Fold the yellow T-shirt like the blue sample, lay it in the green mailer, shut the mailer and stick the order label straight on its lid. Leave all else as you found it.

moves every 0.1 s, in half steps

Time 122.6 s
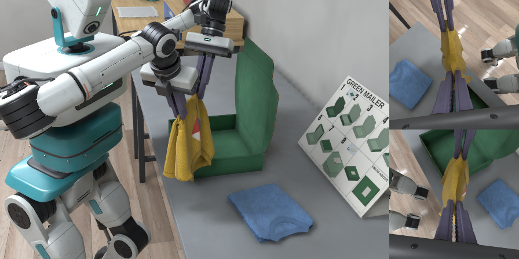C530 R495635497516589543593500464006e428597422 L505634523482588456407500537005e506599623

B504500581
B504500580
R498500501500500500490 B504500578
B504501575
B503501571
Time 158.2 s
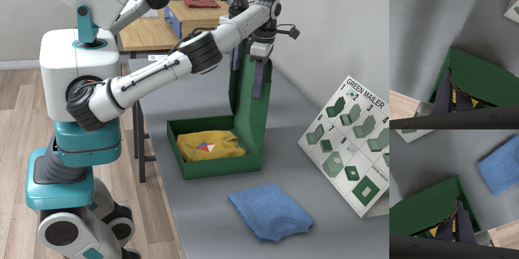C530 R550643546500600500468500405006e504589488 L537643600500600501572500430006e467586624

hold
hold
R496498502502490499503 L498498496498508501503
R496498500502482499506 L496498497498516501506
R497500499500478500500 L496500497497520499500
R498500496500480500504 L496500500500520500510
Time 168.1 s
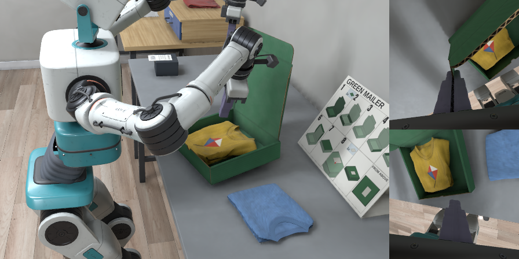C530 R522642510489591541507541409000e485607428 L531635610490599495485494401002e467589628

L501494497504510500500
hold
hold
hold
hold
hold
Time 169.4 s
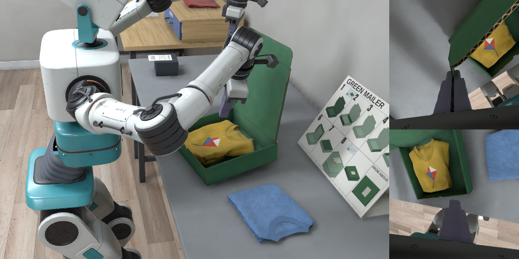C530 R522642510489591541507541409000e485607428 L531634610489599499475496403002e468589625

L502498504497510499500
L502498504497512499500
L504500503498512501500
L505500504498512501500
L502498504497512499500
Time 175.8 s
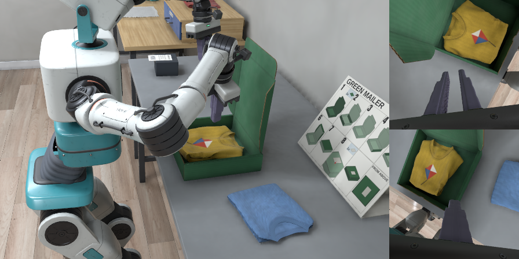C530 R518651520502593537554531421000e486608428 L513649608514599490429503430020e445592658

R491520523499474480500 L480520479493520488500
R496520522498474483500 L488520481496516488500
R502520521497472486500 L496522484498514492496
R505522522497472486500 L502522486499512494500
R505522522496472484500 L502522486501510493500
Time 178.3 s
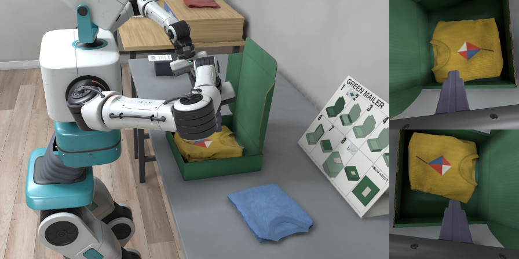C530 R522674545519592535595474516000e502610447 L511674590534592478409526468000e443604665

R517516502500500496500 L498516501505502509540
R533532507501502493500 L495532503507502517540
R540540511500502491500 L495538503508502519540
R539540509502502490500e508510511 L496538505508502520540
R539538509502502490500 L496536505508502520540
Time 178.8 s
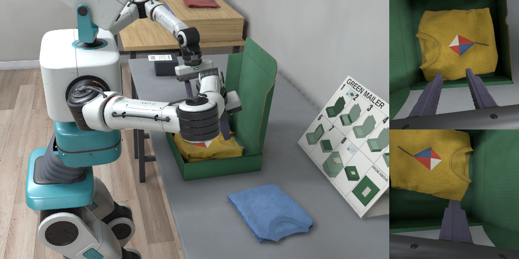C530 R531683547526590535593467514000e504613449 L510683591518597484405513471059e450605660

R539538509500502491500 L495536503508502520540
R539540509500502491500 L495536503508502520521
R536538508502502490500 L496536505508502519500
R521532505 L497530504507502512500
R505526502 L497528504506502503500
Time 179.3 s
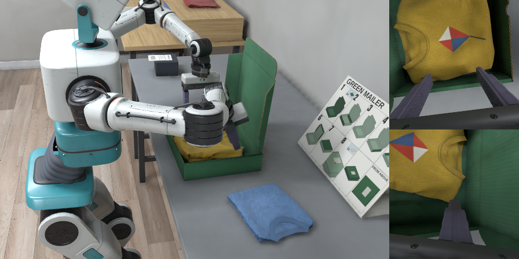C530 R539693549532588535591461513000e506618453 L509692592502600491404500474090e459608654

R500524500 L499526503504500500500
R500526500 L498526501504500500500e509502491
R500526500 L501526502504500500500e509500491
R500524500 L499524503504500500500
L499516503503500501500
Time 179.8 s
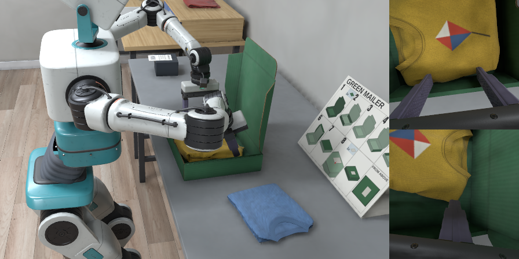C530 R539700549533588535591461513000e507621454 L508699593502600495404501474090e461610652

R500504500 L500504500
R500500500
hold
L500500500
R500504500 L500506500
R500508500 L500510500
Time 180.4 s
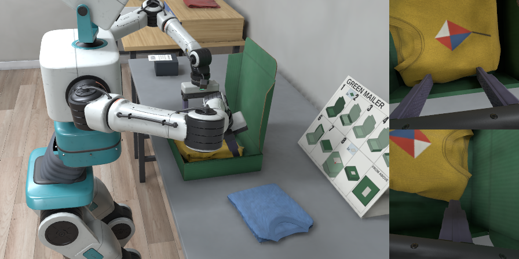C530 R540701549533588535591461513000e507622454 L508700593502600495404500474090e462610652

R500508500 L500512500
R500508500 L500512500
R500510500 L500510500
R500510500 L500510500
R501508502 L500512500
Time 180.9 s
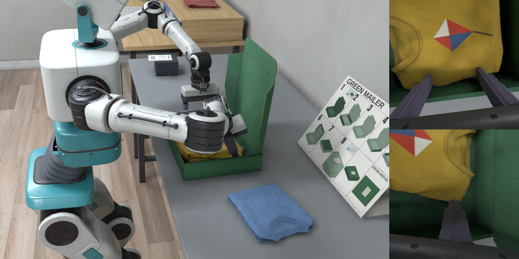C530 R540703550533588535591461513000e508623454 L508703593502600495404500474090e462612651

R499508503 L500512500
R498508501 L500510500
R500508500 L500510500498500501500
R500508500 L500512500
R500508500498500501500 L500512500
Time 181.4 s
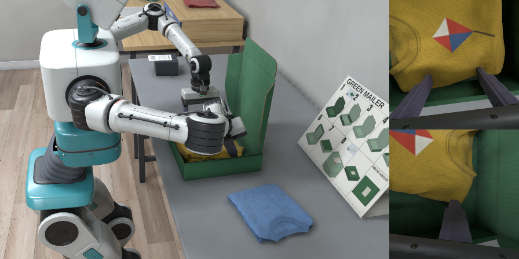C530 R539705550533588535591461513000e508625454 L508706593501600494403500474090e463613651

R500506500 L500510500
R501504502
hold
hold
hold
R501500502502500499500
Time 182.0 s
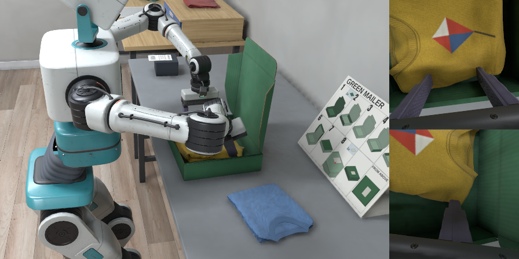C530 R539706550532588535591461513000e508625455 L508707592502600494403500474090e463614651

R500502504504500500500 L499504498498500501500
R498502505507500501500 L502504495496498500500
R499500507507500501500 L503504492493500499500
R498500510505500502500 L502504487493500499500
R498500510505500502500 L502504487493500499500
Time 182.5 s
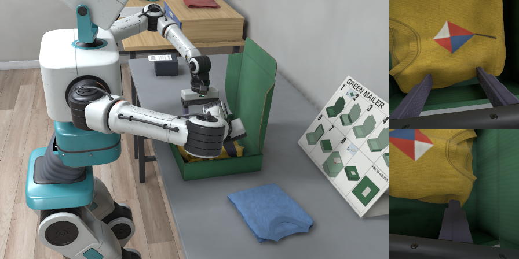C530 R539706552532586540591461511000e508626454 L509707591503599490404500473090e462615652

R497502508505500502500 L502502487493500499500
R497500508505500502500e500500500 L502502486491500500500
R497500511505500502500e501498502 L502502486490502498500
R498500513505500502500 L503502485489502497500
R498500513505500502500 L503502485489500497500
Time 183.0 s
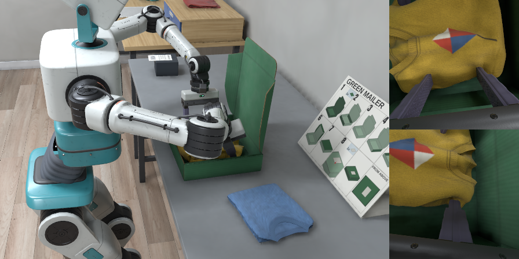C530 R538706555530584544592462509000e508627454 L510707587506598481404500473090e461617654

R497500511505500502500 L503502485488500499500
R497500511507500501500 L503502485488500499500
R497500511507500501500 L503502485490500498500
R497500508 L501500488495500498500
R499500503501500502500
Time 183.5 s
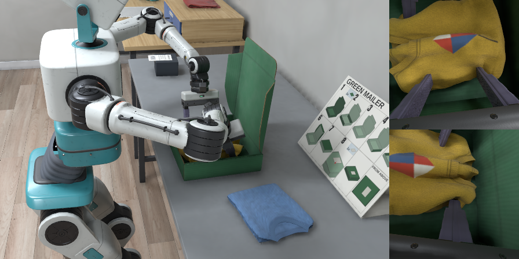C530 R537706558530583548592463507000e507629454 L511706584507596474404500473090e459619656

hold
L500502500498502501500
hold
hold
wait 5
R501494497 L500494500
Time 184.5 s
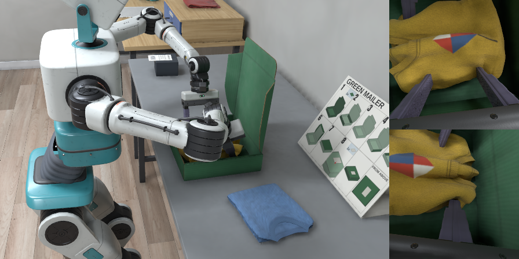C530 R537706557529583548593463507000e507628454 L511706584507596474404500474090e459619656

R503486496497500499500 L500486500
R503484496 L500484500
R501484497497500499500 L500484500499500498500
R502484495495500498500 L500482500
R499484494 L499482503
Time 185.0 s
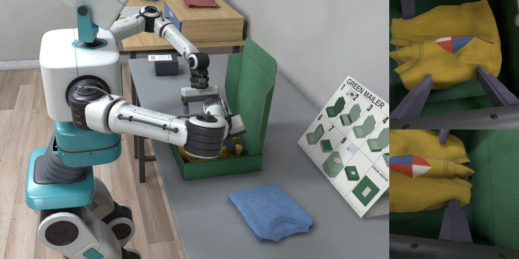C530 R538702556530584545592462508000e507626454 L511702584508596473404500474090e458617657

R495480491497498499500 L498480505
R493474486497500499500 L498474505
R489472483497500499500 L498472505
R489474483496500500500 L497474508
R490474485496500500500e494476492 L497474508
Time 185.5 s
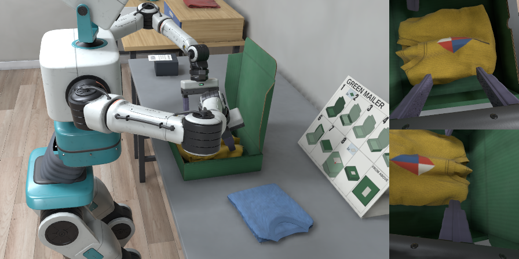C530 R536695552531585543592462510000e506622450 L510695586508596473404500474090e456615659

R488474486497500499500 L499474507e492482502
R487472484497500499500 L498472505
R489470483496500500513 L499470507500500500487
R488466481496498505500 L500466509501498493500
R484458482495496507527 L502458512502496486473
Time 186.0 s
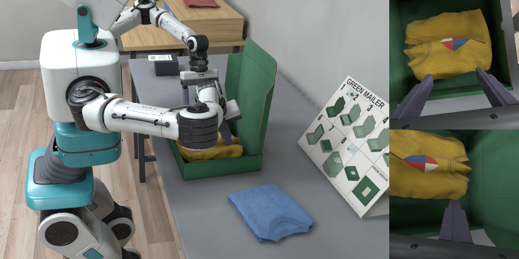C530 R532687548530586541592463512000e503617447 L510687588510596474404503473078e453610660

R483452480494496510500 L502454512501494484500
R483454480492496511519 L504454512502494483487
R483454480492496511500 L504454512502494483500
R483456480494496510500 L503456510501496484500
R490472489 L501474506500498491500
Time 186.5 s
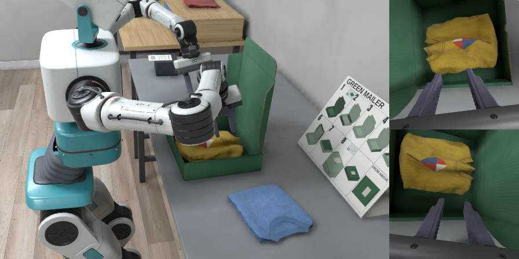C530 R527674542520591536595472517040e500611444 L511674591527593476407519468050e444605665

R496492497499500503500
R500502500 L501500502500500500500
hold
L500500500
hold
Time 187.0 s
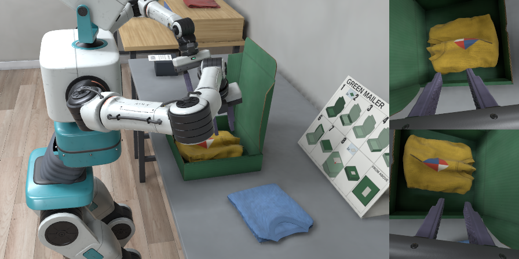C530 R527673542519591536595474517040e500610444 L511673592528593476407520468050e443605665

R499508507499498503510 L502510495498500501506
R495522521500496509500 L504522486494502505500
R492532531502496512519 L507530483490504507512e514516497
R490534532503496514500 L508532480489504508500e514516497
R490532532501496515512 L508530480488504507506
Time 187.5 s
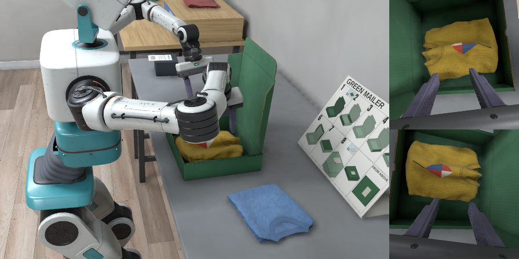C530 R525679548510592537596482520059e504613449 L512679588523592469406513469062e446608664

R492530531501496515500 L507532478489506506500
R492532531503494514510 L508532480489506506506
R490532532503494514500e515514528 L508530480488504507500
R490532532503496514509 L508530480489504508506
R490530532502496512500 L506530481490504507500
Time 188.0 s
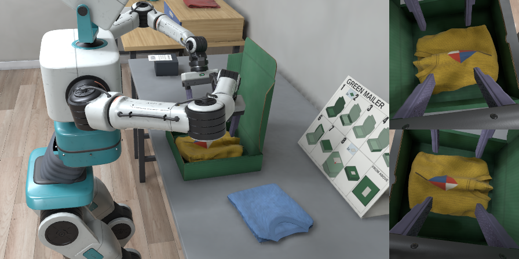C530 R522688557494592539597496525088e509618458 L514688583515590458404503473080e451616663

R492530524501496511500 L505530484491502505500
R498528513 L502528490
R500526504 L500526496
R498526501 L501526497
R498526501 L501526497
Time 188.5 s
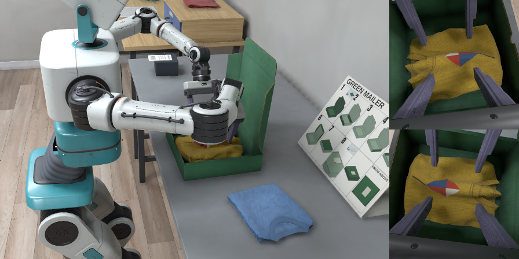C530 R521696560489591539596500526088e510622462 L515696580512588455404500473080e453621662

R499526503 L502526499
R499520503 L502520499
hold
hold
hold
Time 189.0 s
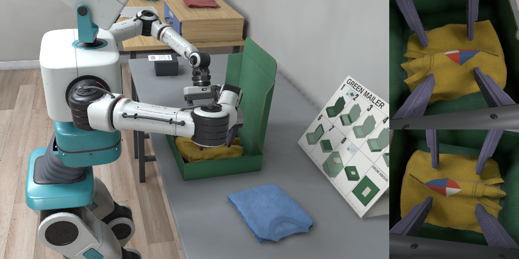C530 R521700561489591539596500526088e511624463 L515700580513588455404500473080e454623661

hold
R502504499 L500504500
R500510500 L500508500
R500512500 L500512500
R500510500 L498512501500502500500
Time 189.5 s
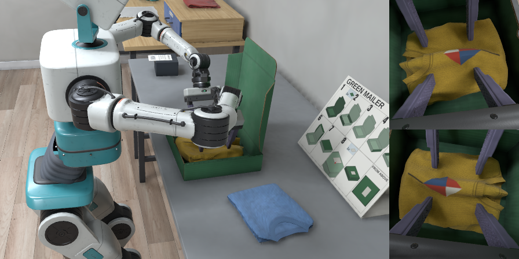C530 R521702561489591539597500526088e511625463 L515701580512588455404500474080e454624661

R500512500 L498512501
R500512500 L500512500
R501512497 L500510500
R502508495 L500506500
R502502490497500499500
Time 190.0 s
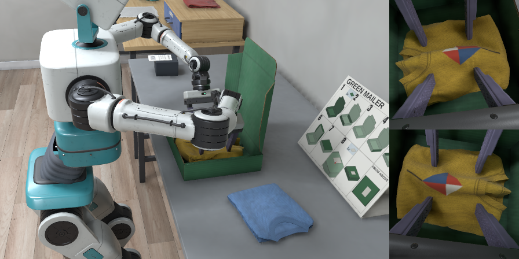C530 R522704560490592539597500526088e511626463 L515704580512588455403500474080e454625661

R502500487
R505500488496500500500
R502500487496500500500 L501500502
R503500489496500497500 L499500503
R504502486496500497500
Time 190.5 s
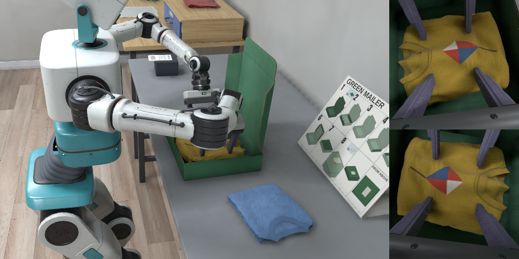C530 R522704557491593536596500526088e510625462 L515704580512588455403500474080e454625661

R504500486496500500500
R503500489496500500500
R503500489
hold
hold
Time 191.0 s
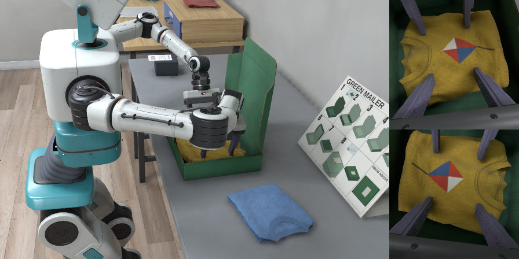C530 R523704554491594533596500526088e510625461 L515704580512588455403500474080e454625661

hold
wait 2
R501490497499500498500 L500490500
R500480496 L502478499497500499500
R500474496 L501474497
R502474495 L501476497497500499500e496486502
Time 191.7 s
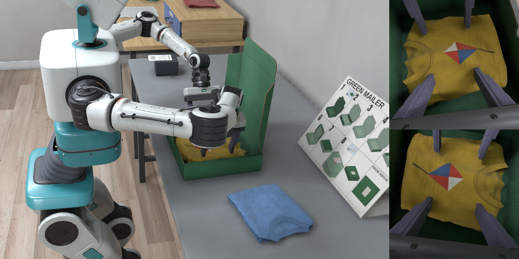C530 R523701553492594533596499526088e510623460 L515700580513588454403500474080e453624662

R503476496e498482501 L500476496497500499500
R503478496499500498460 L502476495497500499500
R511486494500502491460 L502486490496500500500
R521494489500504482460 L506496486496500500500
R526498489500506479500 L507502483496500500500
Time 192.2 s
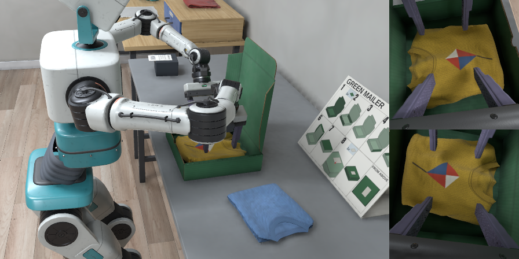C530 R526696552499594533597493525088e509619458 L515696578513586451403500474080e453623662

R526498489500506479500 L505500484495500498500
R524498490500506478460 L505500484
R526498489500506478460 L505500484496500497500
R526500489500506479460 L507500483495500498500
R526498489500506478460 L505502484495500498500
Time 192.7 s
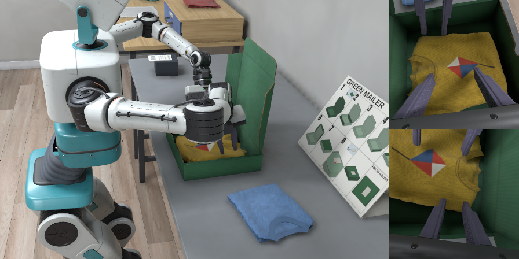C530 R533695548520592533594473519022e507617454 L517696573514584447403500474080e455624661

R525498487498506479478 L504502482495500498500
R525496487498506479500 L504500482
R526496489500506478500 L507500483496500500500
R524498490500506479500 L506500486495500498500
R512500493501504488500 L503500492
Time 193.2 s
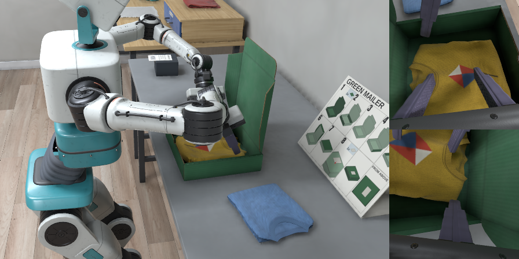C530 R540695545541586530588454514000e506617453 L518696568515581443403500474080e457626659

R504498498
hold
hold
hold
R500506500 L499504498
R501510502 L499506498
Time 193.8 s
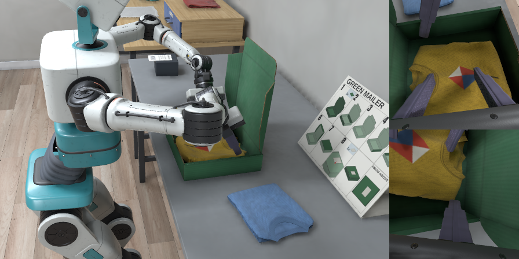C530 R540695545542586530587453513000e506617452 L518696568515581443403500474080e457627659

R501512502 L499508498
R500512500 L502508499
R498512501 L502508499
R500512500 L502508499e502494499
R501512502 L500508500500498500500e502496499
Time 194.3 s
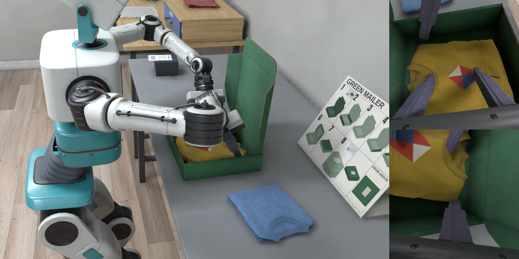C530 R541698545542586530587452513000e507619453 L519698567515581443403500474080e457627659

R501512502 L502506499
R500512500 L499508498
R502510499 L501506497
R502510499 L499506498
R501512502 L500508500
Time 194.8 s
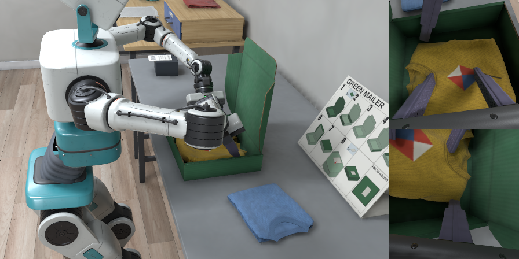C530 R541701545542586530587453513000e507620454 L519700567516581443404500473080e458628658

R501512502 L500508500
R500510500 L502508499
R500510500 L501508497
R500512500 L499508498
R501512502 L500506500
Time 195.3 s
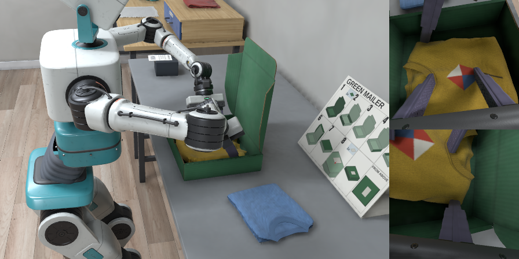C530 R541705545542586530587453513000e508622454 L519703567516581443404500473080e458629658

R501510502 L502506499
R501510502503500501500 L502506499
R498506505505500502500 L499506498
R496500509511500503500
R494498514514500504500e494504485
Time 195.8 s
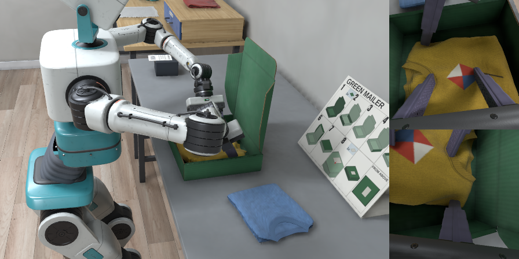C530 R540706547541584535588453510000e507624453 L519704566516581443404500473080e458629658

R494500514514500504500e495506491 L500500500
R493500513513500502500e494508485
R493498513513500502500e493510483
R494498514514500504500e495508491
R496502514511500503500
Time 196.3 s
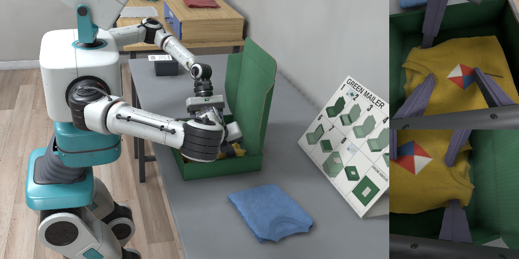C530 R539706551538581545589455505000e506626450 L519704566516581443404500473080e458629658

R495500512510500502500
R495500512511500503500
R495500512511500503500
R496498514510500502500
R494498514510500502500
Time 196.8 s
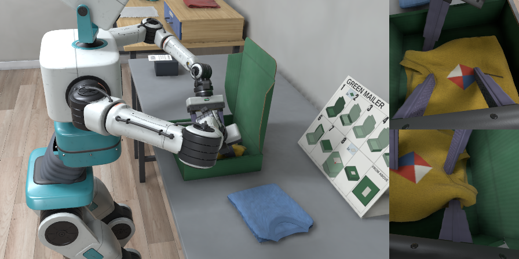C530 R537706555536577553590457501000e505629448 L519703566516581443404500473080e458629658

R494500514511500503500
R496500509
R499500503503500501500
hold
hold
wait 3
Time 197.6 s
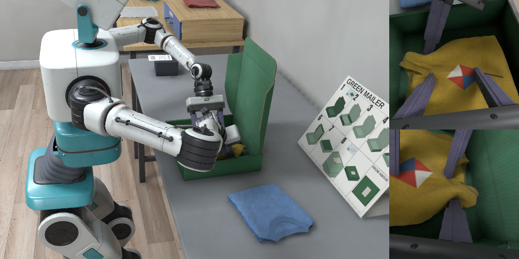C530 R537706556535575556591458499000e504631448 L519703566516581443404500473080e458629658

R498496496
R498492492500498500500
R500490491
R498490492498500501500
R497490490497500499500
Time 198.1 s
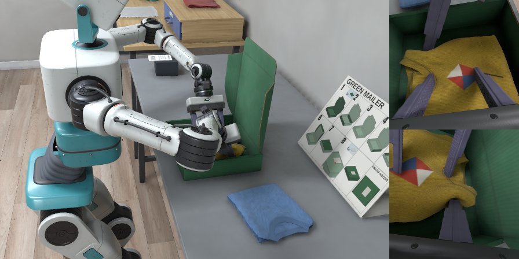C530 R536703554535576556591458500000e503629446 L519703566516581443404500473080e458629658

R499488489 L500500500
R498484488497500499500 L497494504503500501500
R495480487496500500500 L497488508
R493476488495500498500 L498484510
R493476486495500498500 L497484508503500501500
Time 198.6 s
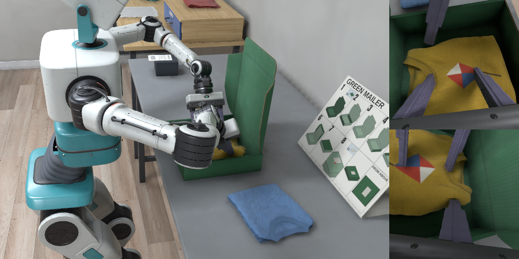C530 R535698551536577553590457501000e502626443 L518701568515582444404500473080e458628658

R494476485495500498500 L496486509
R494476485495500498500e495478494 L496486509
R495476487495500498500e495476494 L496484509503500501500
R493476488494500501510 L497482511504500500492
R493474486493498504509 L493474522508500498500
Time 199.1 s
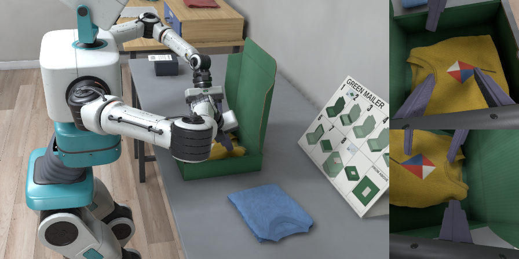C530 R533691546536580549590457504000e500621441 L517696571515584447404501473080e456625660

R491468487490496507514 L490462532513496495484
R489466488491496509500 L488458538516496496500
R490466489491496509511 L488458538516496496489e480450508
R492468489490496507500 L488460538517496493500e476454510
R490468489490496507507 L486458539517496493492
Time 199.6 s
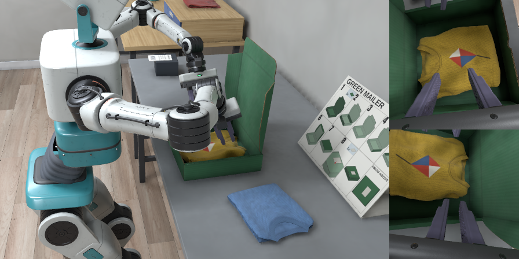C530 R530682543528586543593465511028e499614441 L514685582522589461405511470049e450613663

R489468488491496509500 L489458540518494495500
R491466487491496509507 L488458538516494496492
R491466487491496509500 L488458538516496496500
R488468490491496509500 L489460535516496496500
R493480495494496505500 L493476522510498497500
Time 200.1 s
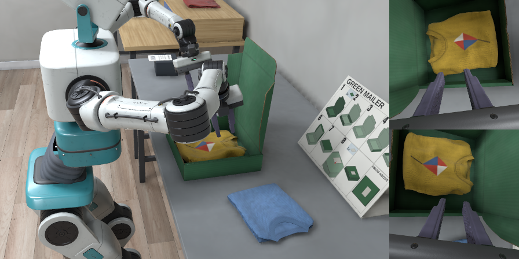C530 R527673540519591537595473517035e498609442 L511673592528593476407520468040e444605665

hold
hold
hold
hold
hold
R502492490503514510465 L498490510494486505460
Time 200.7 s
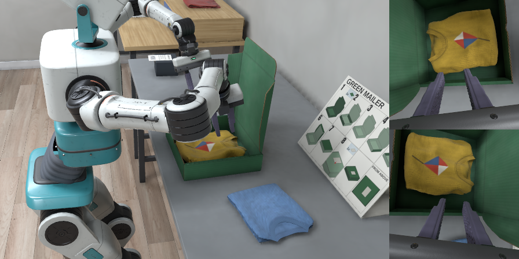C530 R527673540518591536595475516035e498608442 L510673592528593476408519467040e443604665

R505482479505526518500 L494480519488474511500
R505478475506528520500 L493476522486470512500
R503478476508528520500e484494482 L493478522486470512500
R504478478508528520500e484494483 L493478522487470514500
R504478478506530520500 L493476522485470515500
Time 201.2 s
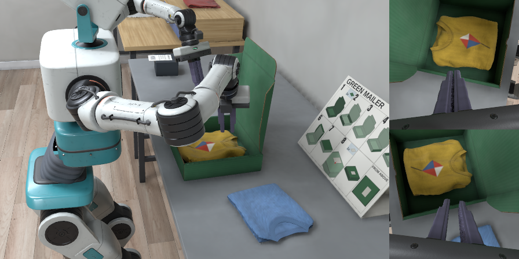C530 R529666533511592539599494488007e495608437 L509667598524593471420502440000e438604668

R504478478506530520500 L493478522485472515500
R506478477506528520500 L495478521486472512500e478498509
R504478478506528520500 L494476519486470512500e477494508
R504478478506528520500 L495476521487470514500
R505478479506528520500 L494478523487470514500
